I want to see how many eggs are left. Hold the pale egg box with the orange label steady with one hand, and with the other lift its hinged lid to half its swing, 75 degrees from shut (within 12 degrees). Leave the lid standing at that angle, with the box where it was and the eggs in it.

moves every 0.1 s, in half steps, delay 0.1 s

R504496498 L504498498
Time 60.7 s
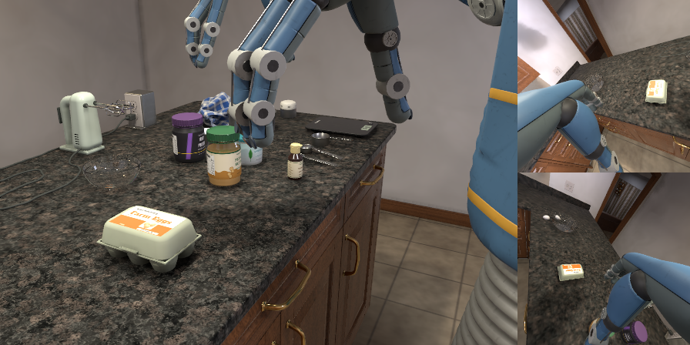C522 R493528486500600500405500470154t526483696i537667699m507668700r478668694e576449594 L520530373500600500595500530154t527517696i537333698m507332700r478331694e633405332

Li499500500m500503500
Li497500500m500531498r500517502
Li493500499m501570477r500566490
Li491500499m503586440r502594454
Lm503563432r504581417
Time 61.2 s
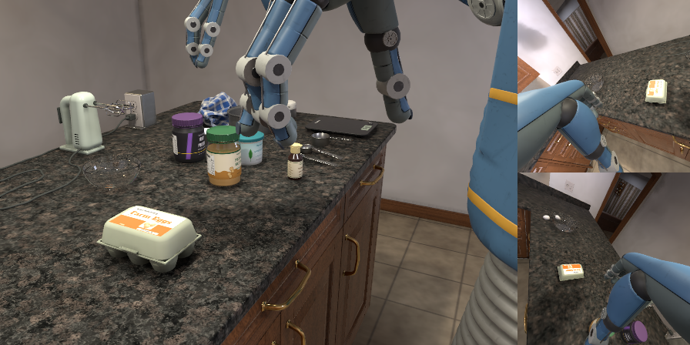C522 R493528486500600500405500470154t526483696i537667699m507668700r478668694e576449594 L520530373500600500595500530132t527517696i532334698m508385688r478376692e633405332

Lm503527451r504538425
hold
Lm500502490
Lm500501493
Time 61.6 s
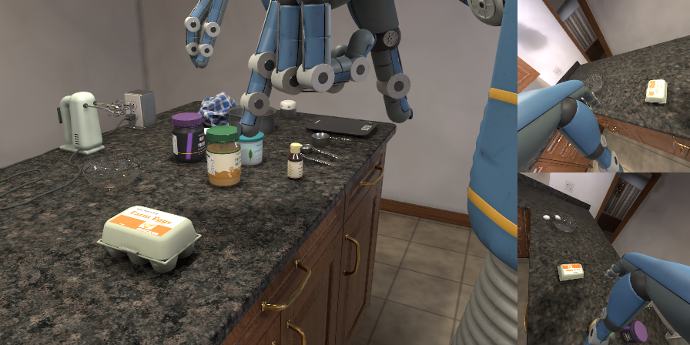C522 R493528486500600500405500470154t526483696i537667699m507668700r478668694e576449594 L520530374500600500595500530110t527518696i527333697m511430625r482435607e633405332

Lr500500499
Rt515508503i501507498m500502500 Lm500500498
Rt564546500i502518492m500518497r499508498
Rt594594477i506541477m500543489r497528489
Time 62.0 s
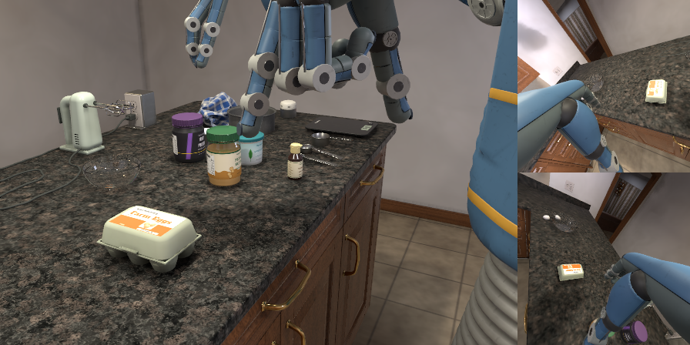C522 R493528486500600500404500470153t548493700i538672697m507672699r478670693e576449594 L520530373500600500595500530110t527518696i527333697m511430620r482435607e633405332

Rt577632444i508551465m501560475r495538482
Rt511637425i507545464m501550473r493549469
R503496500t475593444m501532476r495528480
Rt475541475m500515486r497513489
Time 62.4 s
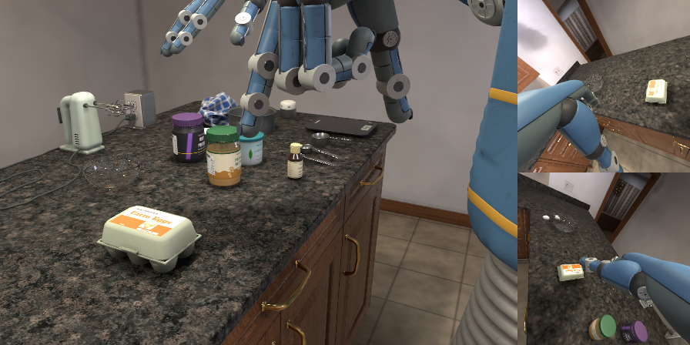C522 R493528485500600500404500471063t622638633i545720665m508733674r472718669e576449594 L520530373500600500595500530110t527518696i527333697m510430620r482435607e633405332

Rt485511496i500497501m500505495
Rt497501500i498468517m500481514r501492506
Rt500498503i496431517m500439526r503461518
Rt505494504i496422504m501413515r505429514
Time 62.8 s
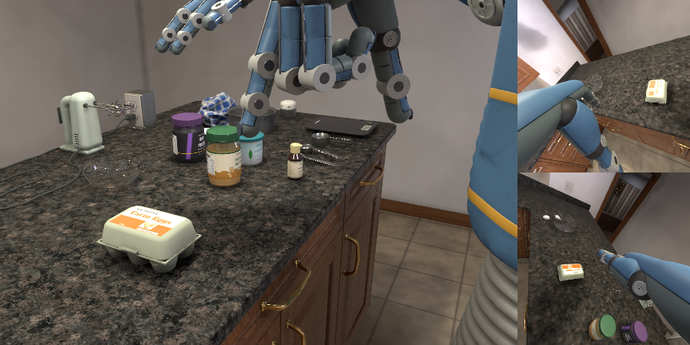C522 R493528486500600500405500470018t601659622i543688681m508718682r471710673e576449594 L520530373500600500595500530110t527518696i527333697m510430620r482435607e633405332

Rt505496503i498444490m501419496r505424499
Rm501453488r503445487
Rt504497500i500492496r501474489 L503496500
Rt502497502i500496496m500495498
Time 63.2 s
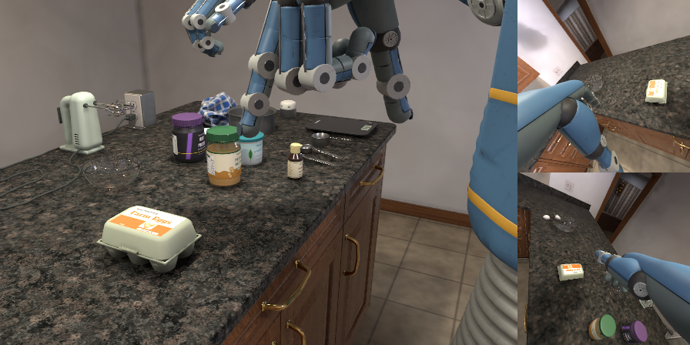C522 R493528486500600500405500470000t606655625i541633671m509637678r476629670e576449594 L520530373500600500595500530110t527518696i527333697m510430620r482435607e633405332

Rt501497502i500497497
hold
hold
R499496489 L499504504496508505500t500496501i500512502
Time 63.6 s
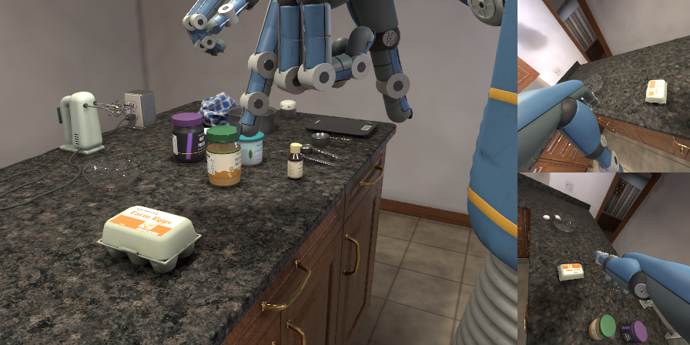C522 R493528486500600500405500470000t607652627i541630668m509636678r476627669e576449594 L520530374500600500595500530110t527518696i527333697m510430620r482435607e633405332

R494498476498498499500 L493512512492516509500t500488501i500520502
R487498463496496499500 L485522524487528515500t500489501
R479500454496494499500 L480532530485534518500t500486500i500506500e463510519
R474502447494492498500 L476538535484540523500t499491500i499501500
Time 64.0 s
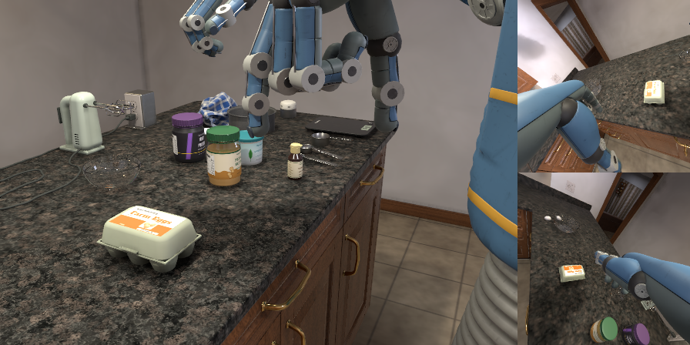C522 R492528482501600499405501469000t607652627i541630668m509636678r476627669e574448592 L517532376495600496598505521089t527506698i527352700m510430620r482435607e632405334

R474504444494492498500 L476540538482542524500t500493501i500509501m500500498r500500499
R474506441493492499500 L476540538482544524500t500496500i500504500m500499500r499500500
R475508443492492501500 L478540539482546524500t500493501i500505501m500500499r500500499
R475510443492494501500 L476540538484546526500t500487501i500508501m500500495r500500496
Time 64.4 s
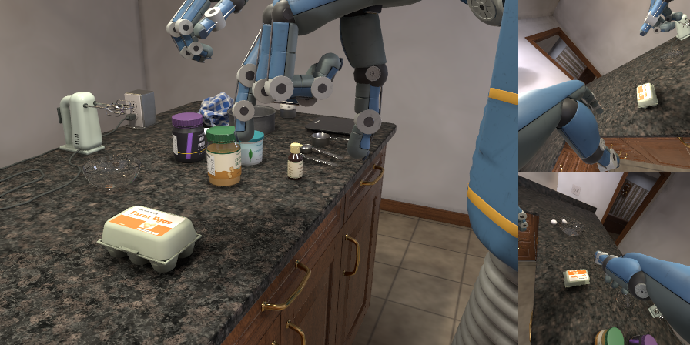C522 R487530473504600497407502464000t607652627i541630668m509636678r476627669e568444583 L512539382480597487598519494077t527496698i527357700m510430619r481435606e624410333

R477512444492494501500 L478540536484544526500t500499500i500498500m500500501r500500501
R477514444493494499500e457508458 L476542535484544526500m500500502
R475516445493492499500 L475542533484544526500r500500503
R475520445493492499500 L476544535484546526500
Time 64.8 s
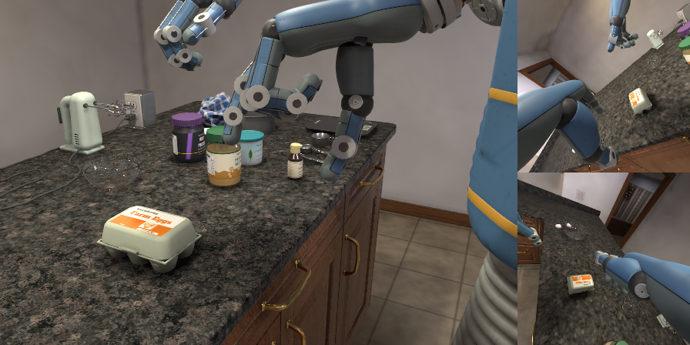C522 R483533464505600494408502461000t607652627i541630668m509636678r476627669e562444577 L506546387464592484590530469075t526494698i527356700m510430620r481436607e616421323

R476520448490494499500 L477544533484544526500e447622414
R480518455492494501500 L481538529486538523500e457642396
R485514462 L484532523489532519500e468666379
R487512468494496500500 L486526517492528516500e480688374
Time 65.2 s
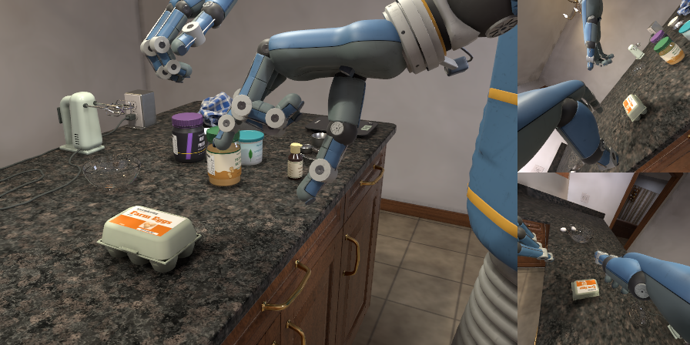C522 R479536457507599491410502457000t607652627i541630668m509636678r476627669e557445572 L502552393450586485577535447076t526495698i527355700m510430620r482435607e609439311

R489512473 L487522513493526515500e492700379
R489512473494496500500 L487522510493524515500e500708391
R489514473 L486520507493524515500e510710404
R489514475496496499500 L488522508493524515500e513700425
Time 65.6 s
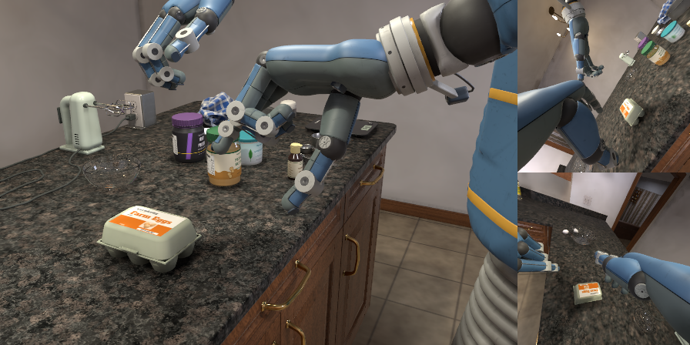C522 R476539452507599489411502455000t607652627i541630668m509636678r476627669e554446569 L499556396443581487567536436076t526495698i527355700m510430620r482435607e608466295

R491514474496496499500 L488522508494524516500e518692442
R489516470496496499500e478512479 L487526510493526518500e522684455
R487518468496496499500e469518466 L484530510492528519500e523674467
R484522463496496499500 L481534513489534522500e525658476
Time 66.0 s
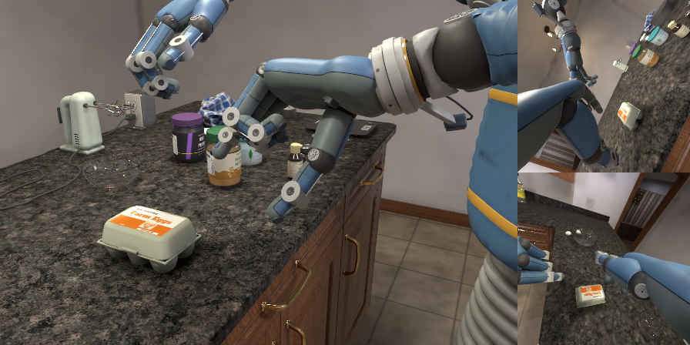C522 R474542448509599487412502453000t607652627i541630668m509636678r476627669e551448566 L497560398437577491555537425076t526495698i527355700m510430620r482435607e610492287

R482528459494494498500 L479540516488538524500e523642488
R479532456494494498500 L476546519484542526500e515616497
R480534455493492499500 L475550521484544526500e510594503
R479534454493494499500 L475552521483544527500e499568510
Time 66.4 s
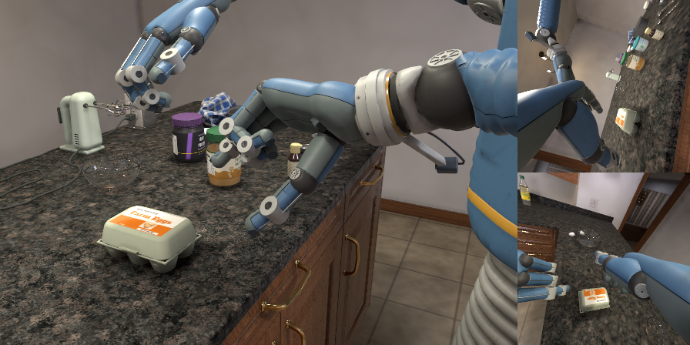C522 R471547441511598485414502450000t607652627i541630668m509636678r476627669e546451561 L492566402427568499534535412076t526495698i527355700m510430620r482435607e613510286

R480538455493494499500 L478552520483544527500e495552512
R482538456493494499500 L478550520483544527500e480528520
R481538458493494499500 L478552520484544526500e474510522
R481538458492494501500 L476552519482544524500
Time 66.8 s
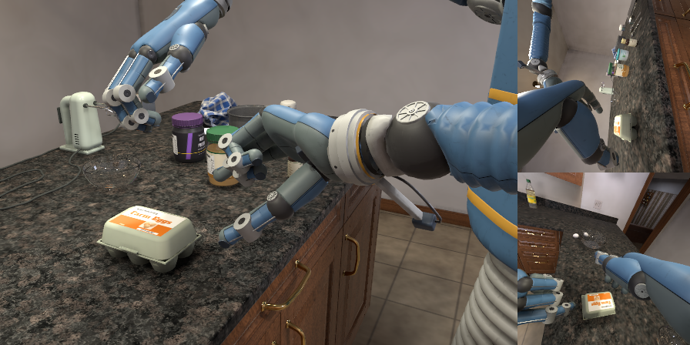C522 R467553435514598483416502446000t607652627i541630668m509636678r476627669e541456555 L488574407419558512507528404076t526495698i527355700m510430620r482435607e612515287

R481540458492494501500 L476554519482544524500
R482542459493494499500 L477554518481542523500e432444550
R482542459493494499500 L479554516481542523500e423434561
R482542459493494499500 L480554515479542522500e416434573
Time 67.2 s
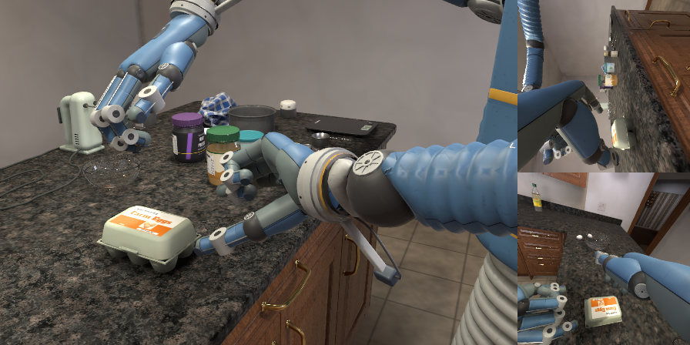C522 R464560428516597480418502443000t607652627i541630668m509636678r476627669e537462550 L484583411417548527480518404076t526495698i527355700m510430620r482435607e604510293

R481544461493494499500 L480554512479542522500e416432581
R483540465492494501500e470560464 L483550511480538520500e419444584
R488530471e475556471 L487542510483530517500e432458578
R494522479494498500500e482546477 L492530506487520510500e449476561
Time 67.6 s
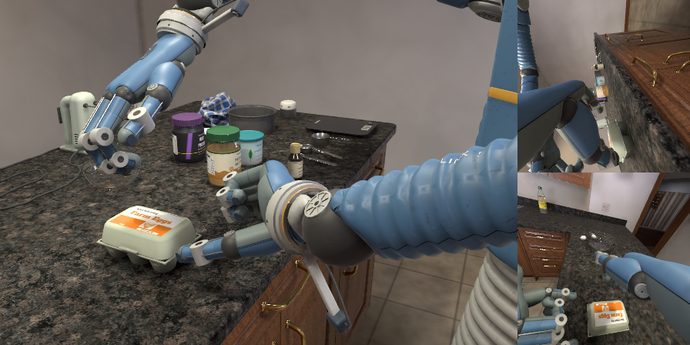C522 R461567422518596478420501440000t607652627i541630668m509636678r476627669e533469546 L481591414419541541457506410076t526495698i527355700m510430620r482435607e593502303

R499510489 L496514505491510505500e465490541
Le482492524
L503498500
hold
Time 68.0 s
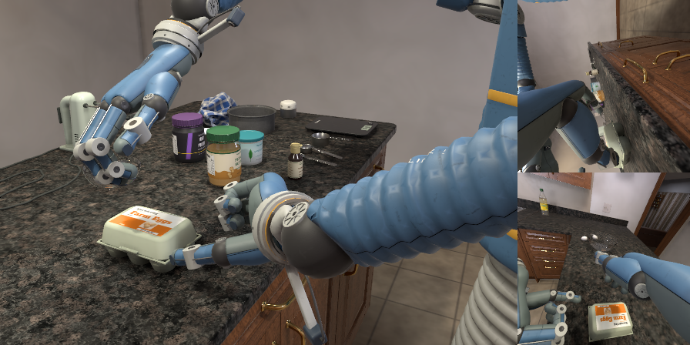C522 R460569421518596477420500439000t607652627i541630668m509636678r476627669e532472545 L480593414420541544453502412076t526495698i527355700m510430620r482435607e591500307

hold
R502524478 L490524502e477512533
R499546457e477542444 L476544506e458518556
R498570443 L462560515e447530578
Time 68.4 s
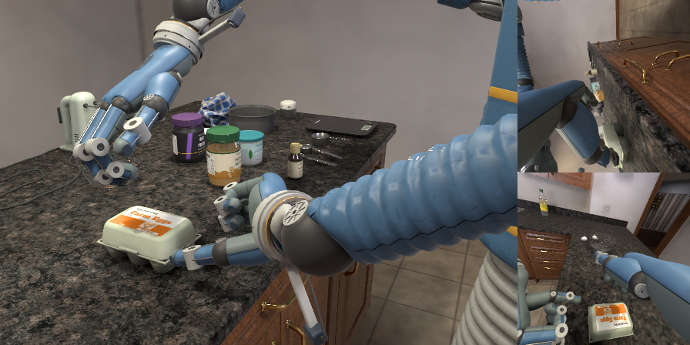C522 R460569420518596476420500440000t607652627i541630668m509636678r476627669e532471545 L479594415420541543453501412076t526495698i527355700m510430620r482435607e590500307

R495586444 L449560520500498500500e447540586
R498590456 L441548526
R500586469500500503500 L439532532
R504564483 L457518527
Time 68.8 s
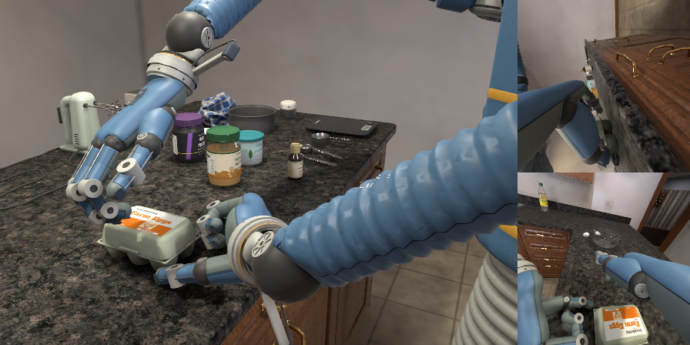C522 R459585411519596477421501439000t607652627i541630668m509636678r476627669e528479533 L470604418420541544453503412076t526495698i527355700m510430620r482435607e581505321

L476506516
R504510495
Lt500496500i500503500
Lt500488500i500511500
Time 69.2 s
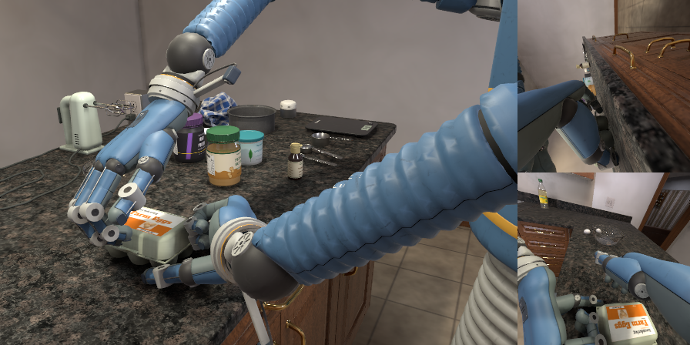C522 R459590410518596477421500439000t607652627i541630668m509636678r476627669e527481531 L466606421420541543453502412076t526495698i527355700m510430620r482435607e579507325

Lt500488500
Lt500489500i500511500
Lt500491500i500510500
R506496500 Lt500500499i500501500m500500499r500500499
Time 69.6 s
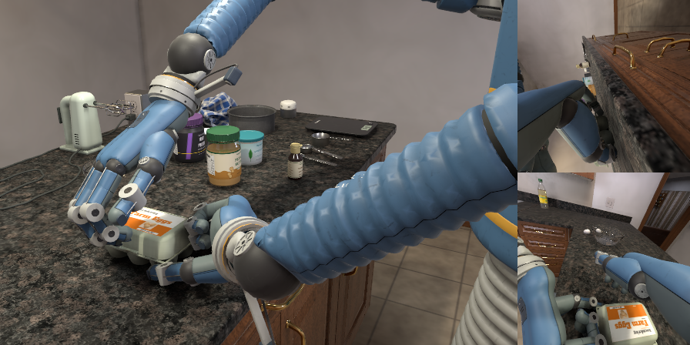C522 R459590410518596477421500439000t607652627i541630668m509636678r476627669e527481531 L466606421420541543454502411058t526483698i527368700m510430620r482435607e579507325

Lt500497500i500503500m500500495r500500496
Lt500494500i500505500m500501495r500500495
Lm500501495r500500495
Lt500491500i500509500m500500495r500500495
Li501509499m501500495r500500495
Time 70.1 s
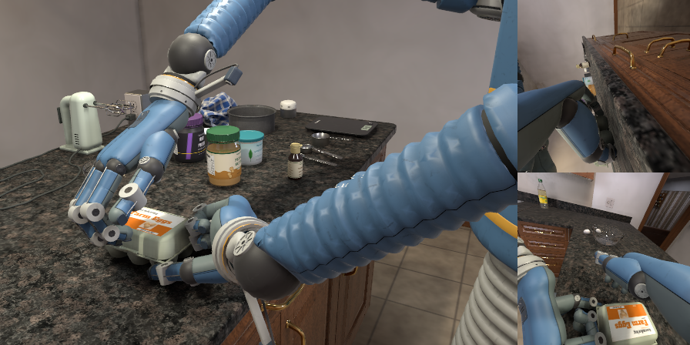C522 R459590410517596477421500439000t607652627i541630668m509636678r476627669e527480531 L466606421420541543454502411057t527482698i526368700m510431615r482435602e579507325

Lm501500495r500499495
Lm500500495r500499496
L504496498m500500495r500499496
Lm500500495r500499496
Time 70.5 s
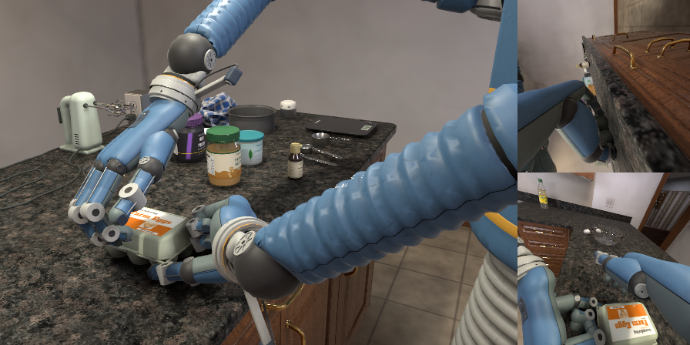C522 R459590410518596477421500439000t607652627i541630668m509636678r476627669e527480531 L466606421420541543454502411056t527482698i527369700m511430607r482434595e579507325

Lm500499496r500499496
hold
R504496498 L505494497m500498498r500498498
L508492496
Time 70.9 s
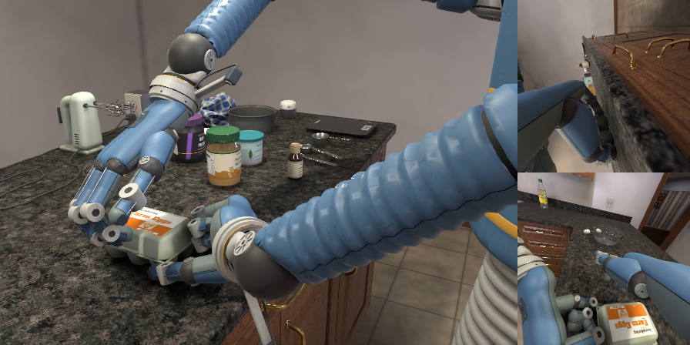C522 R459590410518596477421500439000t607652627i541630668m509636678r476627669e527480531 L466606421420541543454502411057t527482698i527369700m511429603r481433591e580507325

hold
L505494497
hold
hold
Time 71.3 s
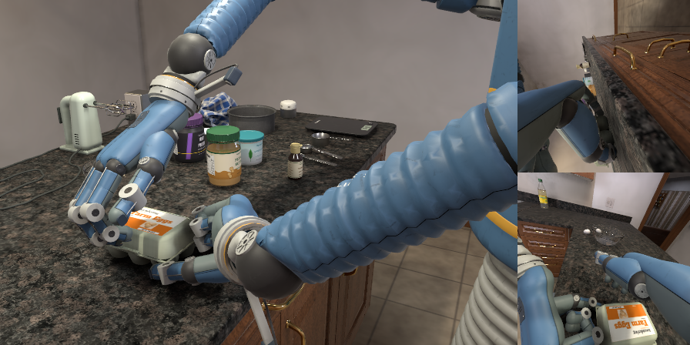C522 R459590410518596477421500439000t607652627i541630668m509636678r476627669e527480531 L467605420420541543454502411058t527482698i527369700m511428602r481432590e580506324

hold
R508524496
R509550495
R512574495500500500500e488566474
